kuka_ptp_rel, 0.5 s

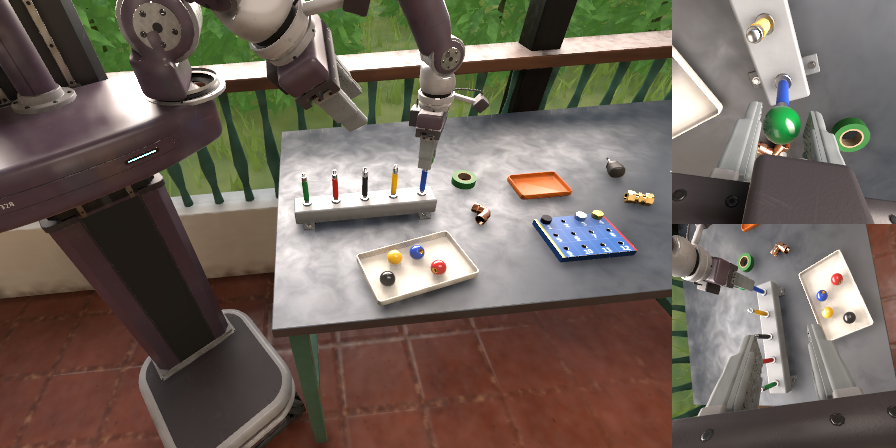R joints -53 29 15 84 51 26 142, 343 310 381, 5 63 -77, 76 -52 -38, 41. L joints 62 54 16 79 0 30 145, 275 597 141, 0 0 -100, -46 89 0, 39. Torso joints 822. Camera 682 6 588, -58 45 -68, 65 76 -4

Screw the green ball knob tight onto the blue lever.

L: PTP_REL {A1 0.15, A2 0.08, A3 0.14, A4 -0.26, A5 0.13, A6 0.13, A7 18.59}
